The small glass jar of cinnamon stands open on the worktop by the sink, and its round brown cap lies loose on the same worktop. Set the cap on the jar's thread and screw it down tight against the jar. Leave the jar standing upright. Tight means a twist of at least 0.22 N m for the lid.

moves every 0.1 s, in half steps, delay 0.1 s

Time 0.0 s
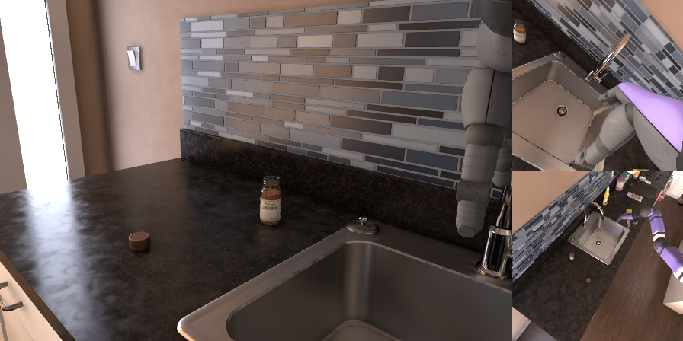C517 R542525317500600500570500572093t515490622i521603619m504605623r487605619l472601598e459486285

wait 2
Ri501500500r500493502l500498501
Ri502500500m501500500r500464501l501481507
Rm502500500r501442485l504457503
Rm502500500r503439464l509440482
Ri501500500r504461462l509451468
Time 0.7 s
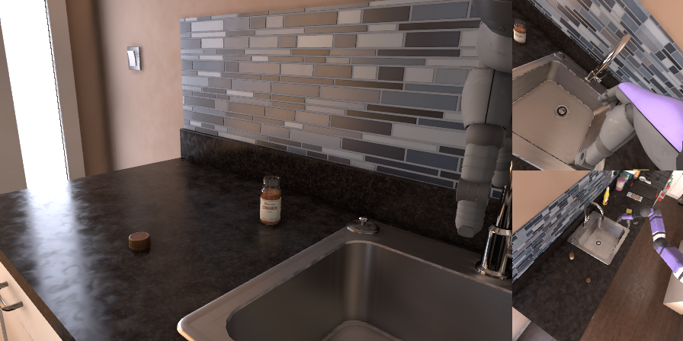C517 R542525317500600500569500572093t515490622i523603619m505605623r487571621l473582605e459486285

Rr503484472l507474470
Rr501497489l503492483
Rt500501500m500499500r500499494
R499504515t500504501i500499501r500499496l501499497
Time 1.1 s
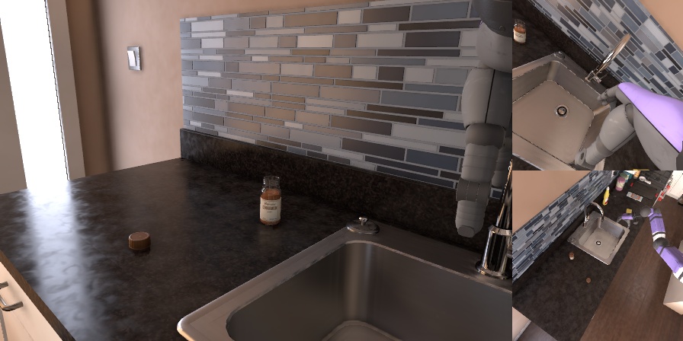C517 R542525317500600500569500572093t515490622i524603619m506605623r491532581l481533573e459486285

R497512535503498499500t500510502i500496502m500495501r500498496l501499497
R492522563508496496500t500503500i500499500m500499500r500499498l501500500
R489532585510494495500t500512502i500495502m500493501r500499497l501500498
R483536602510494495500t500499499i500498501m500498500r500501500l500501501
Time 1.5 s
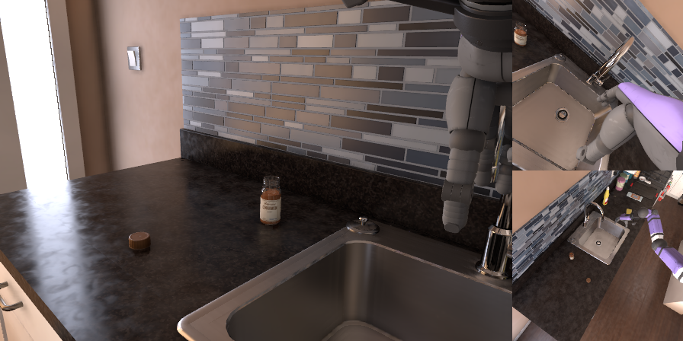C517 R542527323501600502569498573090t515497623i524601620m506602623r491531578l482532570e457489288

R479536607511494493500t500505500i500496501m500497500r500500499l500501500
R471534604511494493500t500512500i500492502m500493500r500499496l501500498
R468534603513494494500t500498499i500499500m500500499r500499500l500500501
R464532602513494494500t500506500i500495501m500495500r500499499l501500500
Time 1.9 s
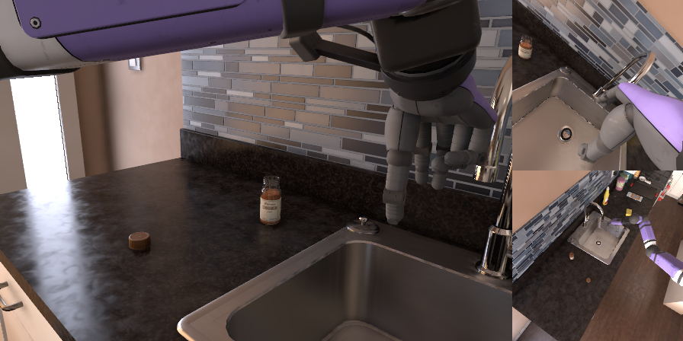C517 R537534345505599509565490575079t515503623i524596621m506597624r491531577l482532569e452499298

R458534600511494493500t500494499i499500500m500501500r500501502l500501503
R452532600511494493500t500505500i500495501m500496500r500500499l501500501
R447530596513496492500t500498499i500499500r500501501l500500502
R442528592513496492500t500500499i500498500m500497499l500500501
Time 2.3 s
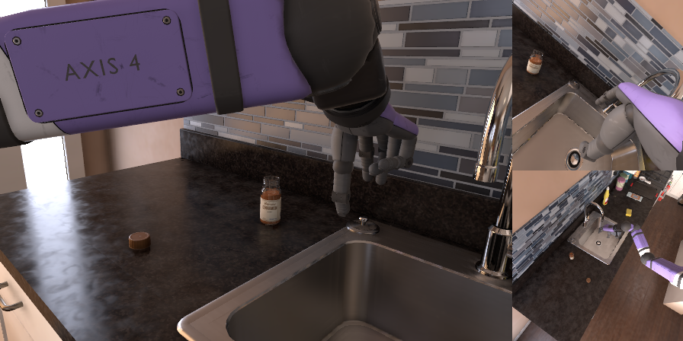C517 R529541366508598517561481577075t515504623i523592622m506595623r491531578l482532570e443509307

R436528590511494491500t500503500i500497501m500498500r500500499
R431524587511494491500t501513499i500492501m500493500r500499496l501500497
R424524582513496494500t500502500i500496501m500498500r500499500l501501500
R418522576513496494500t500508499i500493500m500494499r500499498l501500499
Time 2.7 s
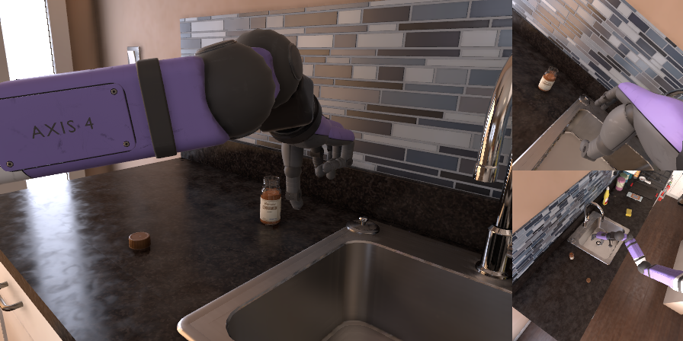C517 R517546384513596526557471577066t515508622i523588623m506590623r491531577l482532570e430519313

R415520573513496492500t499497500i500501500m500498500r500500502l500501502
R408518566512496489500t500501500i500501500m500497500r500501500l500500501
R404516561511496491500t501510499i500495500m500492500r500500497l501500499
R398512552511496491500t500501500i500501500m500498500r499500500l500500501
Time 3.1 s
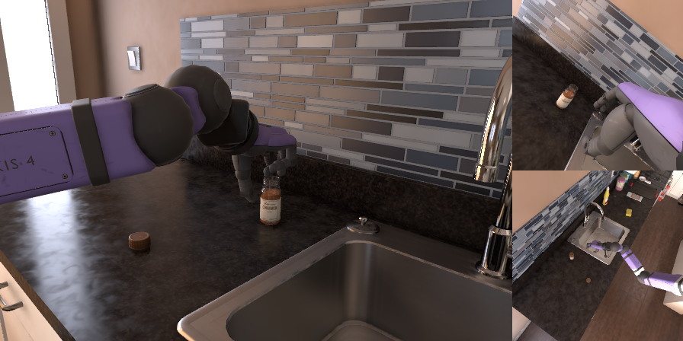C517 R499550400518592534553462576060t515511622i523585623m506586623r491531578l482532569e414527316

R395508543514496490500t500509499i500496500m500494499r500499498l501500499
R388506532514498490500t499496500i500505499m500501500r500500501l500500502
R389502522512498489500t500495500i500501499m500502500r500500501
R387496511512498489500
